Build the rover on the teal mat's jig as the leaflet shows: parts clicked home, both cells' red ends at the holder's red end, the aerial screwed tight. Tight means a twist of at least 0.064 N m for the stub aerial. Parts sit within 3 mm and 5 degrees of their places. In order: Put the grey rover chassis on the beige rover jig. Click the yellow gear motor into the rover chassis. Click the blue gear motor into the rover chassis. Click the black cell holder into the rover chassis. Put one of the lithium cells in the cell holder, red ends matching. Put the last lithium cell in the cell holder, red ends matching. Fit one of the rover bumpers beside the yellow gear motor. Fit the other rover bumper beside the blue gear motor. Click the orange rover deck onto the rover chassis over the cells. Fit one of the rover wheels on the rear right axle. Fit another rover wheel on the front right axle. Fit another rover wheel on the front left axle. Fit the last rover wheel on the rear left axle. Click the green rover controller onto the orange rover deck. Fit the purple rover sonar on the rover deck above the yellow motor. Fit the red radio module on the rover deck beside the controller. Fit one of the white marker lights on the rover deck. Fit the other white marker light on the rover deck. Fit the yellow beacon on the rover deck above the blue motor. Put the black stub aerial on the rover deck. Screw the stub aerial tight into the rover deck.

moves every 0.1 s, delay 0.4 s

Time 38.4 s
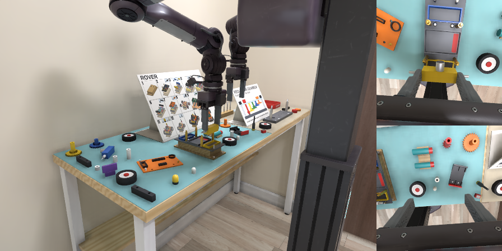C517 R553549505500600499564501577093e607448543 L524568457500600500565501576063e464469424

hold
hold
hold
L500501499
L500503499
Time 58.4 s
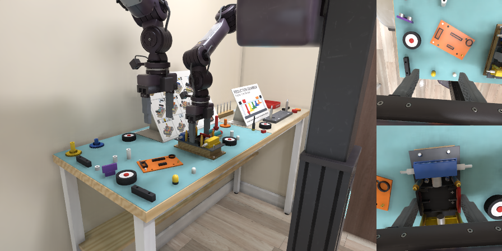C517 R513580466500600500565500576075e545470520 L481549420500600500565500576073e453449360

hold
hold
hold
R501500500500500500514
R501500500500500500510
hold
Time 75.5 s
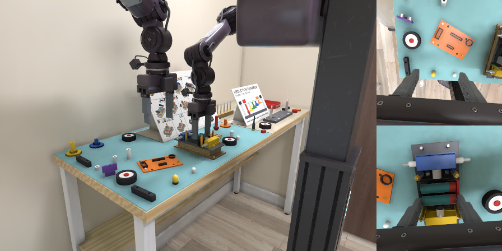C517 R515577464500600500564500577064e546471521 L481549420500600500565500576073e453449360

hold
R502499500
hold
hold
R501495500
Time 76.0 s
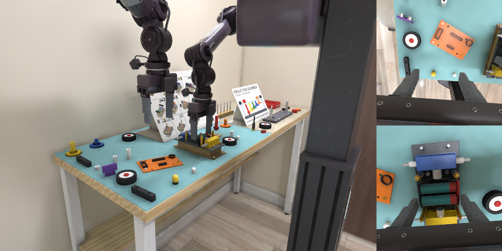C517 R515577464499600500564500577078e546471521 L481549420500600500565500576073e453449360

R501491500500500500467
R501493500
hold
hold
hold
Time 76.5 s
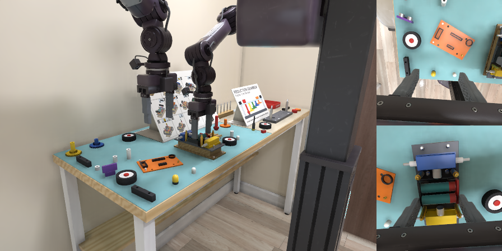C517 R515575464499600500564500577064e547471521 L481549420500600500565500576073e453449360

hold
R496500494
R495501492
R493502490
R492503489497500502500
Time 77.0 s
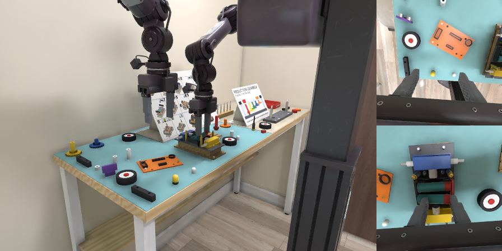C517 R516574466501600501564499577040e547470522 L482549421500600500565500576073e453449360

R492504489497500502507
R493505489
R492506489
R492506489
R499498498500500500500
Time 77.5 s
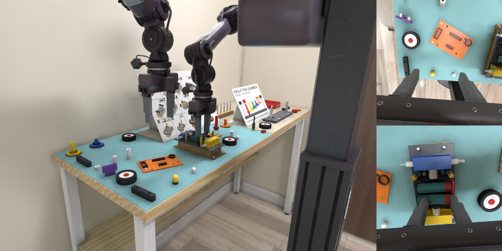C517 R516575466502600502564498577041e546470521 L482549421500600500565500576073e453449360

hold
hold
hold
hold
hold
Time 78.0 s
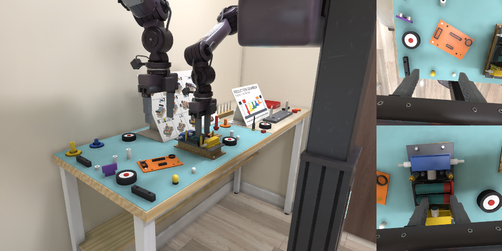C517 R516576466502600502564497577039e546471520 L482549421500600500565500576073e453449360

R498500495
R498501495
R498502495
R499503496
R499504496
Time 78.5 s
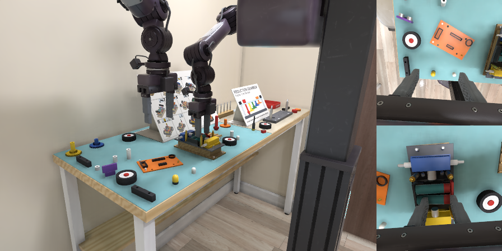C517 R516576466502600503564496577040e546471520 L481549421500600500565500576073e453449360

R499505496
R499505496
hold
R499505496
hold
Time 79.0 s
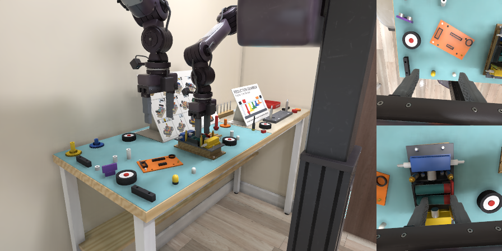C517 R516576466502600503564497577040e546471521 L482549421500600500565500576073e453449360

hold
R501503498500502500500
R503500500500503500500
R503498501
R502496500
R501494499
R501495498
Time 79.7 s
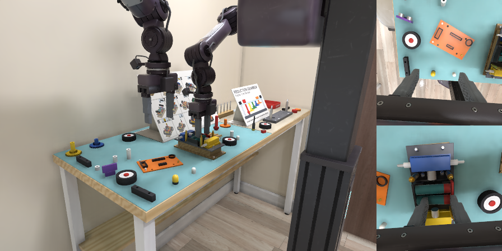C517 R516577466501600502565498576040e547471521 L482549421500600500565500576073e453449360

R499497497
R497499496
R497501495
R498501496
R499501498
